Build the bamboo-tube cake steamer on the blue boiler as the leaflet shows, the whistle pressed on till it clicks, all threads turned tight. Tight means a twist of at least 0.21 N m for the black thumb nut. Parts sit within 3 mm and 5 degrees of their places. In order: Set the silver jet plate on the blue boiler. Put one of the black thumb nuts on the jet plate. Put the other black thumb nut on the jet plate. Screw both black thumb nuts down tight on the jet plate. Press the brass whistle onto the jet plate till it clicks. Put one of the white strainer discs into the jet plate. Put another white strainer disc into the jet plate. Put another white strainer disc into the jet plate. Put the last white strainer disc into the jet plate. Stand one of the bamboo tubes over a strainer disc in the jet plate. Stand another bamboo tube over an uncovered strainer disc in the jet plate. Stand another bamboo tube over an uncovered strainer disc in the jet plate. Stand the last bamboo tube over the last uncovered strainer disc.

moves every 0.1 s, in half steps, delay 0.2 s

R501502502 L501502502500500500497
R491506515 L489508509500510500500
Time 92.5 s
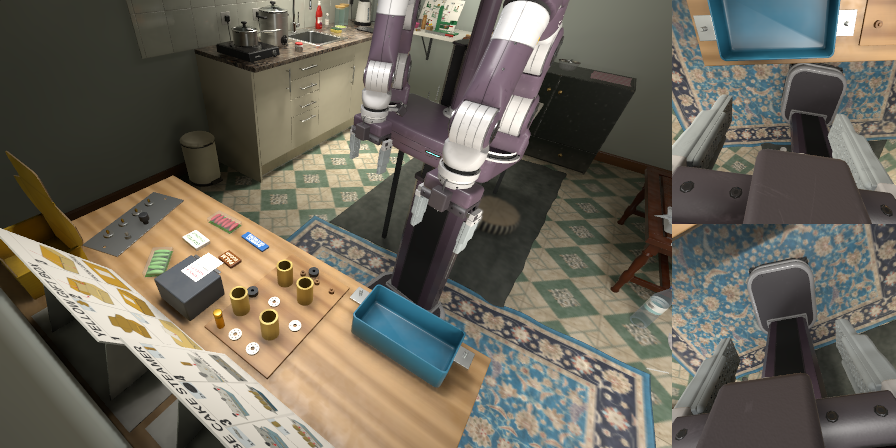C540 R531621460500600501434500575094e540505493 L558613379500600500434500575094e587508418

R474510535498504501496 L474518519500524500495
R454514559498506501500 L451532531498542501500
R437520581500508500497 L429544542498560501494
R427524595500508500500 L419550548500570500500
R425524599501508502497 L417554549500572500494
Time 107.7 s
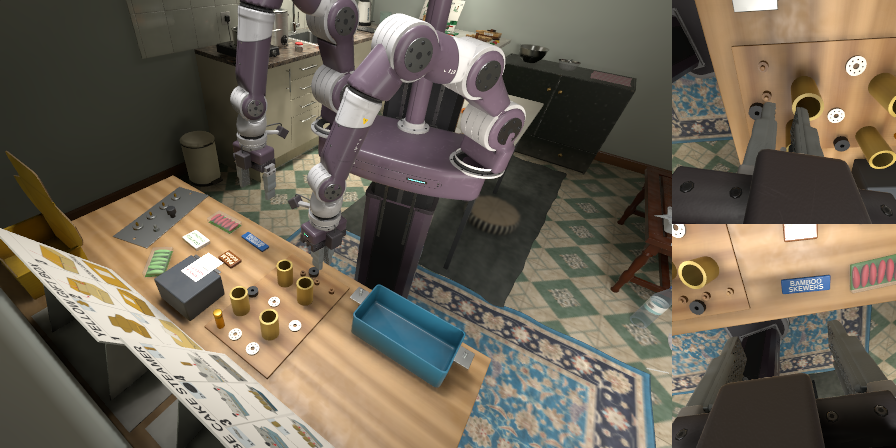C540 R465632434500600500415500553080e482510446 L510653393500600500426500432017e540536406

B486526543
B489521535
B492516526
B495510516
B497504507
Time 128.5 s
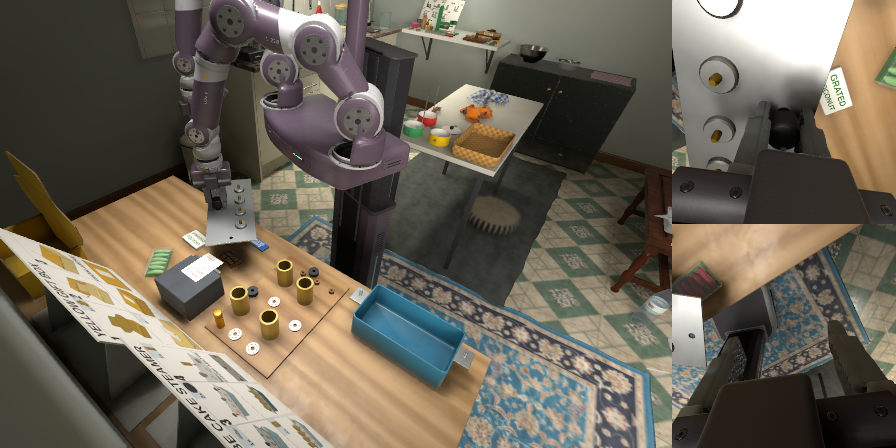C540 R404633503501600500442500581080e430511506 L430654443501600500403500474027e462535439

B472549576
B472550577
B472550578
B472549577
L504498502500500500500 B473547573
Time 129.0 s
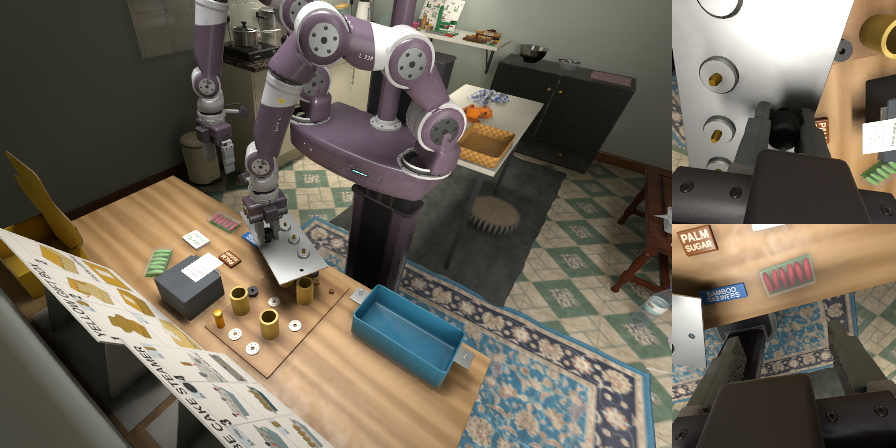C540 R430632463500600500422500562080e453511472 L471654412500600500414500449027e502535417

B475545568
B477541562
B480536556
B484530547
B488525537
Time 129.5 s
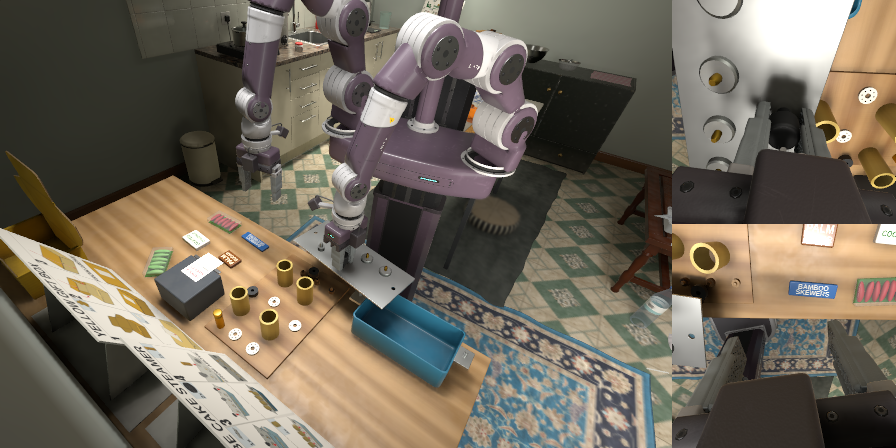C540 R465632433500600500408500539080e484511447 L518653395500600500431500428027e546535407

B491518527
B494511517
hold
hold
hold
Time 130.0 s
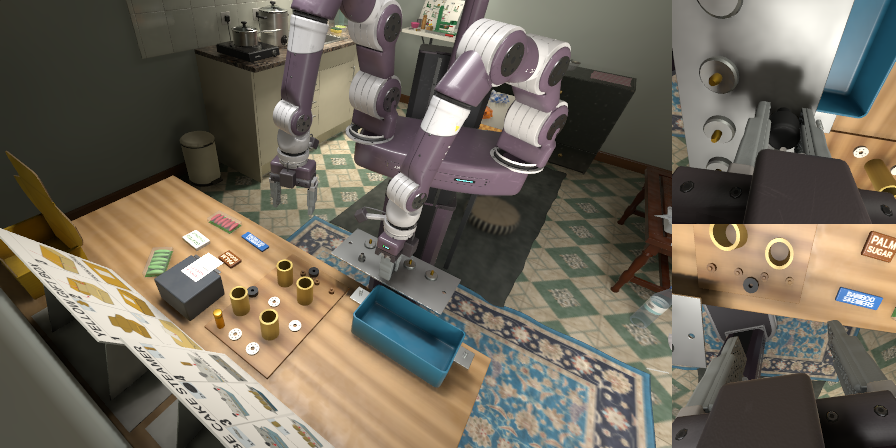C540 R485632421500600500404500526080e501511438 L542653390500600500441500419027e568535407

hold
hold
hold
hold
hold
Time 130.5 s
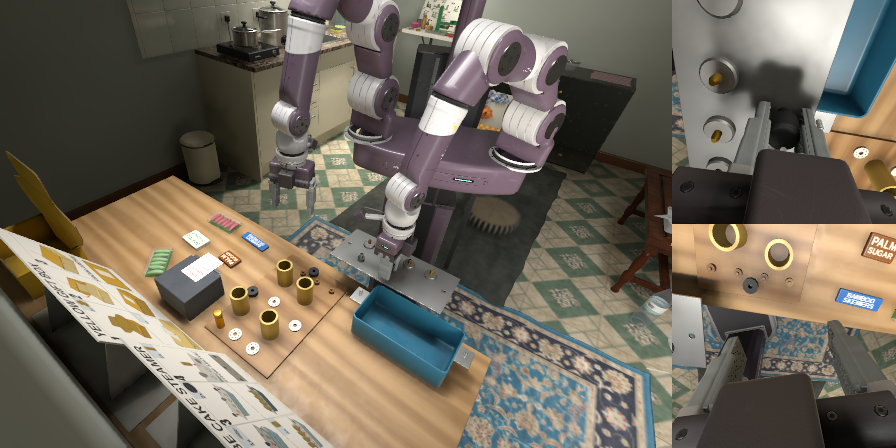C540 R484632421500600500404500526080e501511438 L541654390500600500441500419027e568535407

hold
hold
L506500487
L510502470
L511504453
